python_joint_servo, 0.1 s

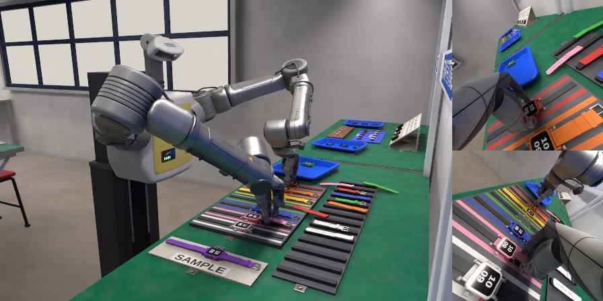R joints 99 64 -115 111 -46 24 119, 514 -93 19, 10 1 -99, 0 100 1, 15, tips 16 35 134, 26 66 135, 7 66 135, -11 46 60. L joints 103 54 -107 117 -90 97 -12, 468 234 18, 1 0 -100, -1 -100 0, 19, tips 15 -27 134, 16 -76 135, 7 -48 68, -11 -46 60. Torso joints 570. Base. Camera 851 -956 444, -47 85 -24, 88 48 -1
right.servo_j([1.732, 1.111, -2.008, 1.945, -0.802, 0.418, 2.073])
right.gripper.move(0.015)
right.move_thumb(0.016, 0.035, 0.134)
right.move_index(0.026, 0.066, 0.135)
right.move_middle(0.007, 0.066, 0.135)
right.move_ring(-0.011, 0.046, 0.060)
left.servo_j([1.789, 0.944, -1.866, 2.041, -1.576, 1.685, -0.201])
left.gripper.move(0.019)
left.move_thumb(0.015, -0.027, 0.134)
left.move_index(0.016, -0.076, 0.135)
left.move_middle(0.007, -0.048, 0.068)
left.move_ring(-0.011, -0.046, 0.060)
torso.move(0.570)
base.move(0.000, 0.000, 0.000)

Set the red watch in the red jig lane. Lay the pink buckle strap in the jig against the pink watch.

right.servo_j([1.731, 1.111, -2.008, 1.945, -0.802, 0.417, 2.072])
right.gripper.move(0.001)
right.move_thumb(0.016, 0.046, 0.131)
right.move_index(0.024, 0.061, 0.134)
right.move_middle(0.006, 0.061, 0.133)
left.servo_j([1.787, 0.945, -1.864, 2.035, -1.568, 1.687, -0.216])
left.move_thumb(0.015, -0.026, 0.134)
left.move_middle(0.007, -0.048, 0.067)
left.move_ring(-0.011, -0.046, 0.061)
